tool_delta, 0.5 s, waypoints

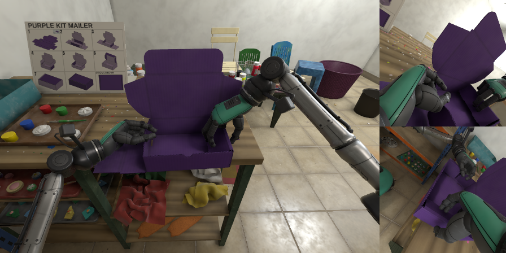R 100 355 367, 4 100 0, -100 4 -7, 40, tips 16 24 124, 23 79 125, 7 80 126, -10 40 66, -21 39 59. L -107 345 381, 98 19 9, 7 11 -99, 0, tips 20 -39 122, 17 -61 125, 7 -43 72, -10 -40 65, -21 -39 58. Base. Head -2 26. Camera 1205, 0 64 77, 100 -1 0

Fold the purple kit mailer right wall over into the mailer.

R498496506508500500494t499505500i500500500m500499500r500500500l500500500 L491500503500500498508t495507502i497495500m500500500r500500500l500500499 B501500500
